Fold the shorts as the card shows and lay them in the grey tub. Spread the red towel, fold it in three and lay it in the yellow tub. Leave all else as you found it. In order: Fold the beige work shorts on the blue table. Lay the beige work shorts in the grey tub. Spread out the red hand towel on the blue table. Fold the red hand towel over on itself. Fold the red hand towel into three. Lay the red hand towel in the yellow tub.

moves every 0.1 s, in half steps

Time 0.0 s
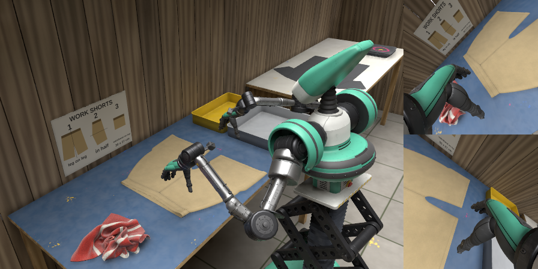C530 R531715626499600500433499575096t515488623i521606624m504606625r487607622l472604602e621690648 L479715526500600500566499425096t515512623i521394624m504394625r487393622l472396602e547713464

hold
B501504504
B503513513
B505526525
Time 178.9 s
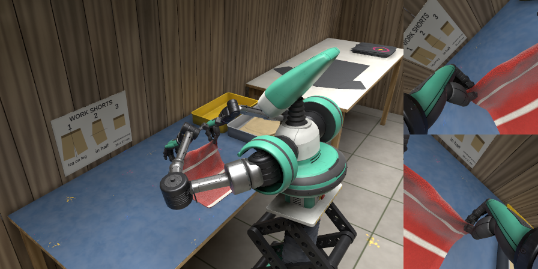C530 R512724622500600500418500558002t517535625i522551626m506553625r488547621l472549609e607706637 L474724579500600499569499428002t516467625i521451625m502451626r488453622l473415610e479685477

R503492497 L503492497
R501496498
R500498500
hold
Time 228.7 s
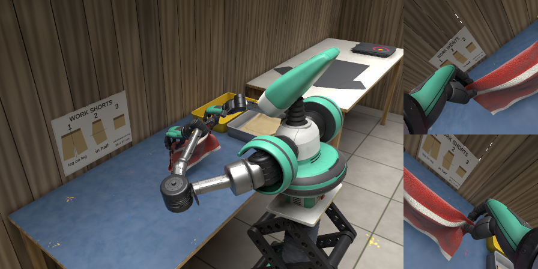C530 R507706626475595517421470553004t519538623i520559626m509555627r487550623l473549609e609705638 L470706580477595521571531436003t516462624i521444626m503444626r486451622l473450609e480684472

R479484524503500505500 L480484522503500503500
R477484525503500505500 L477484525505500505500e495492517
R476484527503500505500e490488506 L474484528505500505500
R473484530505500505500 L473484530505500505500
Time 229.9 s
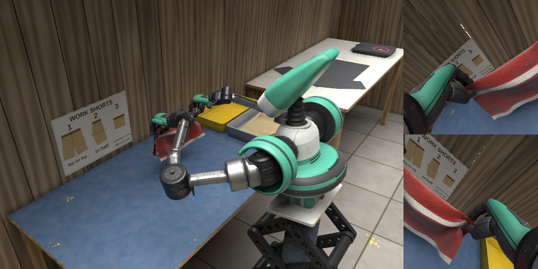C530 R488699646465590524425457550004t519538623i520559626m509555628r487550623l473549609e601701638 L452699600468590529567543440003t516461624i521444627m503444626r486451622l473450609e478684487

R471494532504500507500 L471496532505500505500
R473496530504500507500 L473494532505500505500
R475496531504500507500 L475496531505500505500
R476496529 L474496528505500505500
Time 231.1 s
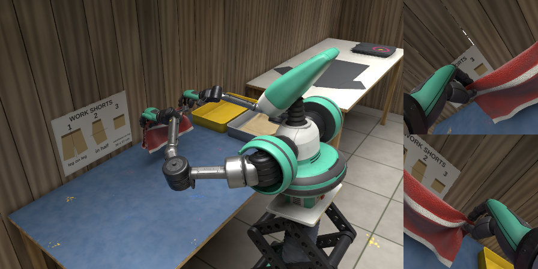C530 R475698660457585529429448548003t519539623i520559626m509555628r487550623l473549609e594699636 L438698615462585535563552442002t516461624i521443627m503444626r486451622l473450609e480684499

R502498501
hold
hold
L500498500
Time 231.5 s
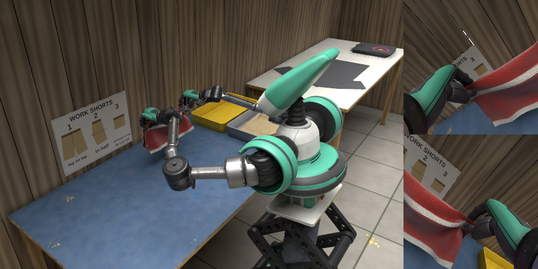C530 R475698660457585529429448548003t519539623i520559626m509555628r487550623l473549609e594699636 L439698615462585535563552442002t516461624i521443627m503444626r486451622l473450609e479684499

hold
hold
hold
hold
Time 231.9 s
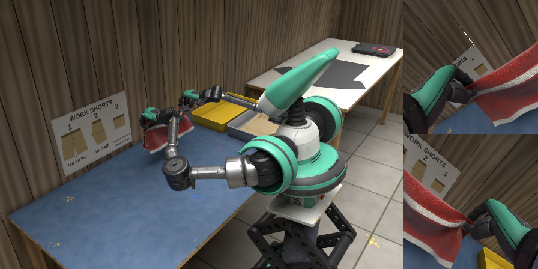C530 R475698660457585529429448548003t519539623i520559626m509555628r487550623l473549609e594699636 L438698615462585535563552442002t516461624i521443627m503444626r486451622l473450609e480684499

hold
B500499500
B500494500
B500488500
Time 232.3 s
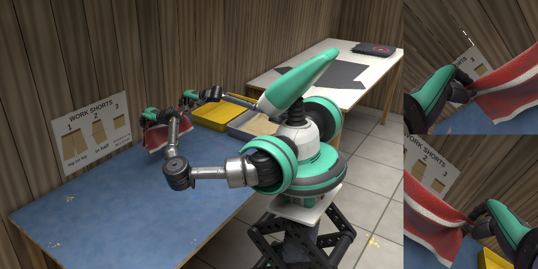C530 R475698661457585529429448548003t519539623i520559626m509555628r487550623l473549609e595699637 L439698615462585536563552442002t516461624i521443627m503444626r486451622l473450609e480684500

B501480500
B501473500
B501467500
B501461500
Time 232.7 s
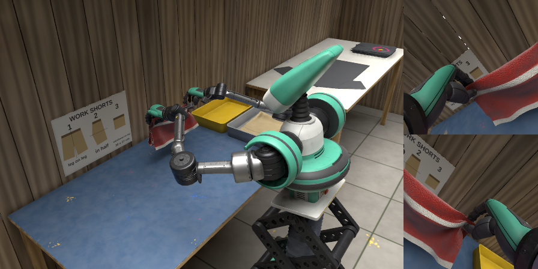C530 R482698670457585529429448548003t519539623i520559626m509555628r487550623l473549609e601699646 L445698624462585535563552442002t516461624i521443627m503444626r486451622l473450609e487684509

B502456500
B502451500
B502446500
B502441500
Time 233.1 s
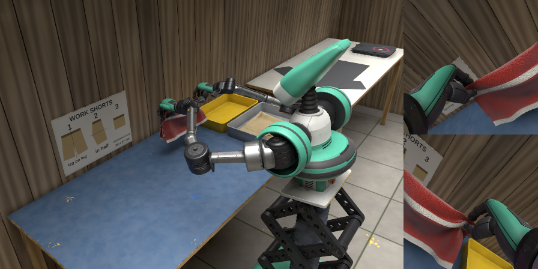C530 R494698686457585529429448548003t519539623i520559626m509555628r487550623l473549609e614699662 L458698641462585535563552442002t516461624i521443627m503444626r486451622l473450609e499684525

R503498503 B502438500
B502436500
B502434500
B502433500
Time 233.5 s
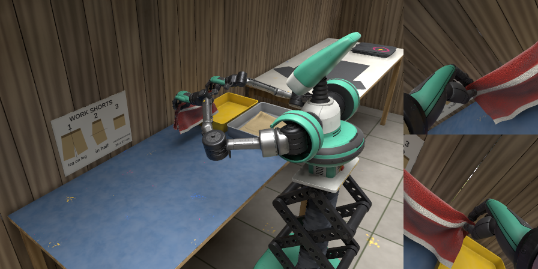C530 R511698709457585529429448548003t519539623i520559626m509555628r487550623l473549609e630699685 L475698663462585535563552442002t516461624i521443627m503444626r486451622l473450609e516684548

B502432500
B502432499
B502433499
B502436500
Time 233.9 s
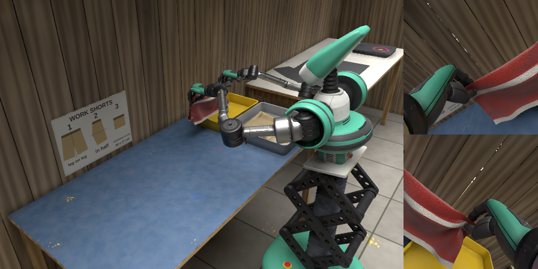C530 R529698733457585529429448548003t519539623i520559626m509555628r487550623l473549609e648699708 L493698687462585535563552442002t516461624i521443627m503444626r486451622l473450609e533684571

B502438500
B502441500
B502444500
B501449500
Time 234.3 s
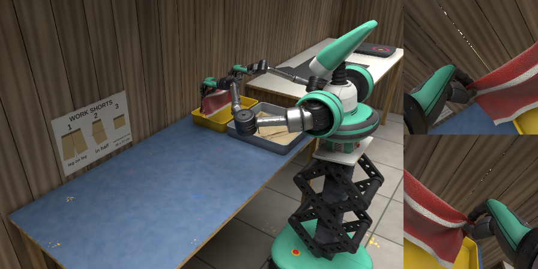C530 R545698753457585529429448548003t519539623i520559626m509555628r487550623l473549609e664699729 L508698708462585535563552442002t516461624i521443627m503444626r486451622l473450609e549684592

B501454500
B501460500
B501465500
B501471500
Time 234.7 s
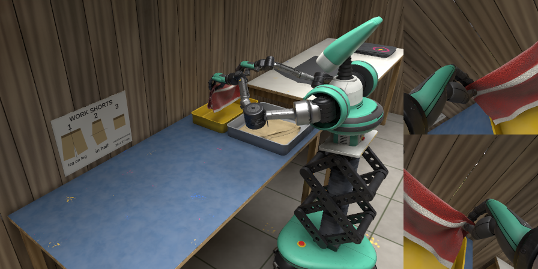C530 R556698768457585529429448548003t519539623i520559626m509555628r487550623l473549609e675699743 L519698722462585535563552442002t516461624i521443627m503444626r486451622l473450609e560684606

B501478500
B501485500
L499500496502500501500 B500492500
hold
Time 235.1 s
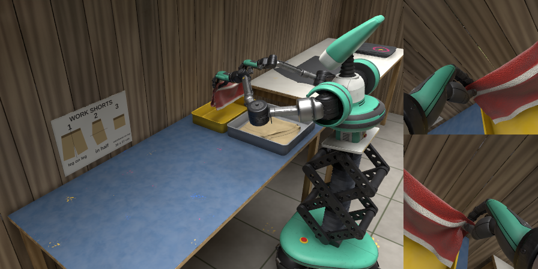C530 R560698774457585529429448548003t519539623i520559626m509555628r487550623l473549609e679699749 L523698728462585535563552442002t516461624i521443627m503444626r486451622l473450609e564684612

hold
hold
L500498500
hold
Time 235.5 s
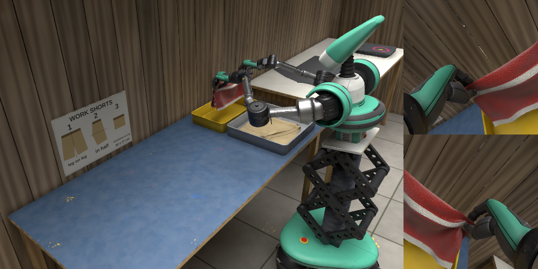C530 R560698773457585529429448548003t519539623i520559626m509555628r487550623l473549609e679699749 L523698727462585536563553442002t516461624i521443627m503444626r486451622l473450609e564684612

hold
hold
hold
hold
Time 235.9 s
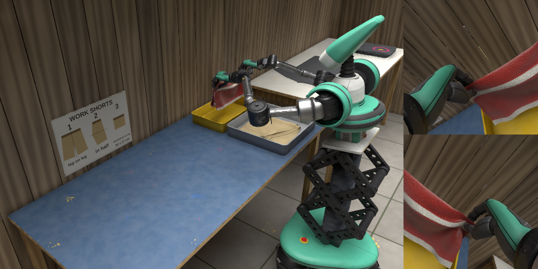C530 R560698773457585529429448548003t519539623i520559626m509555628r487550623l473549609e679699749 L523698728462585536563553442002t516461624i521443627m503444626r486451622l473450609e564684612

hold
hold
hold
hold
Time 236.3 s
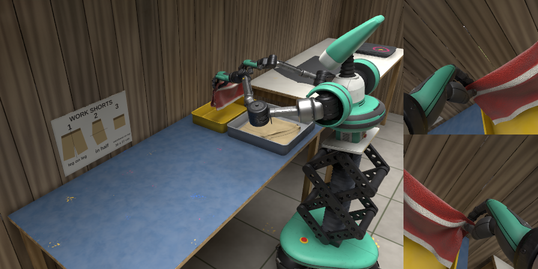C530 R560698773457585529429448548003t519539623i520559626m509555628r487550623l473549609e679699749 L523698728462585536563553442002t516461624i521443627m503444626r486451622l473450609e564684612

R495500503501500502500 L495500503501500502500
R490502506 L490502506503500503500
R487506509503500505500 L488504507503500503500
R485504510504500507500 L485506509503500505500
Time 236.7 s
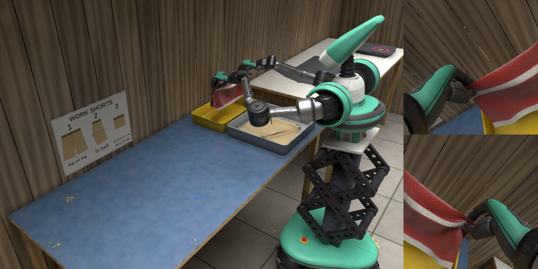C530 R558698774455584530430446547003t519539623i520559626m509555628r487550623l473549609e678700748 L521698729460584537562554443002t516461624i521443627m503444626r486451622l473450609e564685612

R482506512504500507500 L482506512505498505500
R482506512504500507500 L482508514507498506500
R482510514506500508500 L482510514506500508500
R477510515506500508500 L480510513506500508500
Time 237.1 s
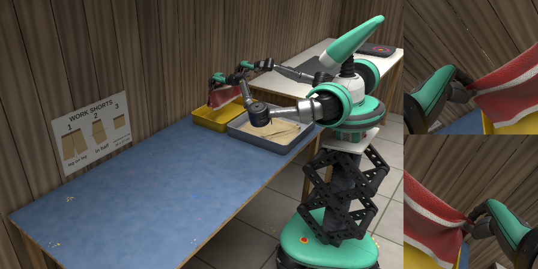C530 R554700777451581533433441545003t519539623i520560626m509555628r487550623l473549609e676701747 L517700732456581540560559446002t516461624i521443627m503444626r486451622l473450609e565687615

R477510517506500508500 L477510515506500508500i498527487
R477512517506502510500 L477514517508500508500
R477516517506502510500 L477516517508500508500
R479518517506500510500 L479516517508500508500
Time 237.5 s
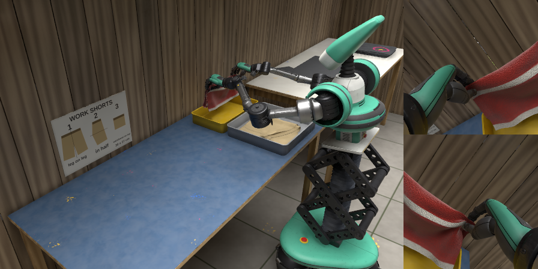C530 R548703781447576536437435543003t519539623i520560626m509555628r487550623l473549609e673703744 L512703735452576544556565449002t517460624i521443627m503443626r486451622l473450609e567690618

R479518517506500510500 L479518515508498508500
R481520518506500510500 L479520515506498508500
R481520516508500510500 L479520515506500508500
R483520516506502510500 L481522516508500508500
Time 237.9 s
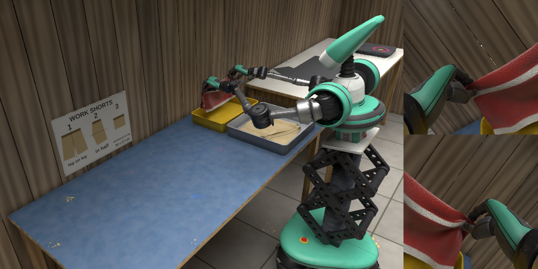C530 R544707785441571539441429539003t519540623i520560626m509556628r487550623l473549609e669705741 L507707739448571547553570452002t517460624i522443627m503443627r486451622l473450609e569693623

R484520514506502508500 L484522512509500506500
R484522512506500508500 L484520512507500506500
R487520511504500507500 L487520511505500505500e511506520
R489520510503500505500 L487520509505500505500
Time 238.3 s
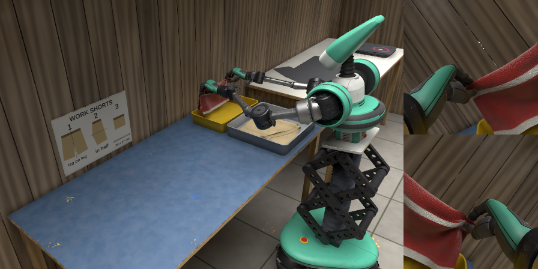C530 R540712788438566542445425537003t519540622i520560626m509556628r487550623l473549609e665707737 L503712742445567550550575456002t517460624i522443627m503443627r486451622l473450609e572696627

R489518510503500505500 L490518508503500505500
R492518508 L492518506
R495514505501502502500 L494514507501500502500
R497510503501502502500 L497512503
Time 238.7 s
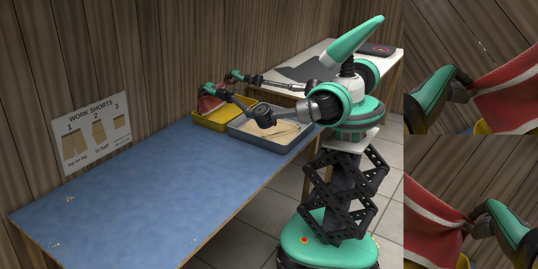C530 R538716790437564543447423536003t519540622i520560627m509556628r487550623l473549609e662708733 L501716744443564551548576457002t517460624i522443627m503443627r486451622l473450609e574698631

R498506501 L499508502
hold
L501498498502500501500
hold
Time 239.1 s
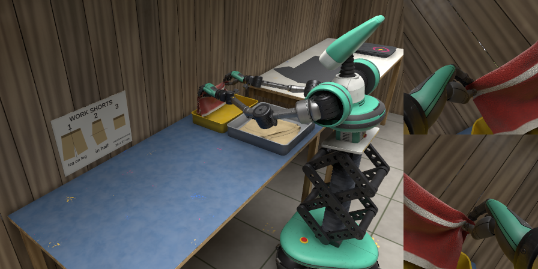C530 R537717790436564543447423536003t519540622i520560627m509556628r487550623l473549609e661708732 L501717744443564552547577457002t517460624i522443627m503443627r486451622l473450609e575699632

hold
hold
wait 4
Re504494509
Re508486519
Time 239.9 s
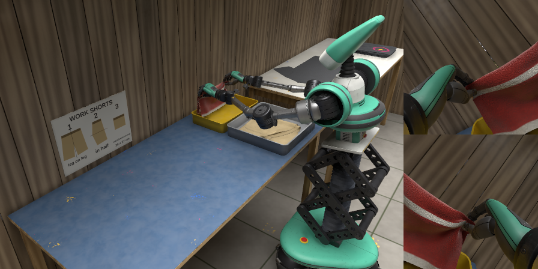C530 R537717790436564543447423536003t519540622i520560627m509556628r487550623l473549609e661708733 L501717744443564552548577457002t517460624i522443627m503443627r486451622l473450609e575699631

Re509482521
R501500498e507480520
Re507478520
R501500498500498500500e505474520
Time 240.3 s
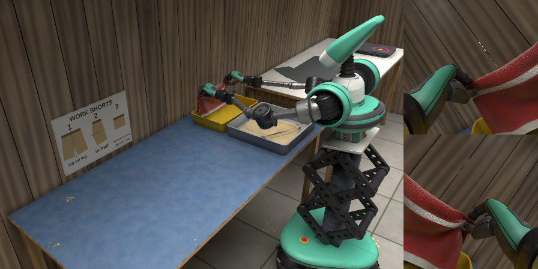C530 R537717790436563544448423536003t519540622i520560627m509556628r487550623l473549609e663704737 L501717744443564552548577457002t517460624i522443627m503443627r486451622l473450609e575699631

Re506472518
R502500501e502476515 L500498500
R497502503503502505500e495490503 L497500505505500505500
R492502508506502510500 L492502508508500510500
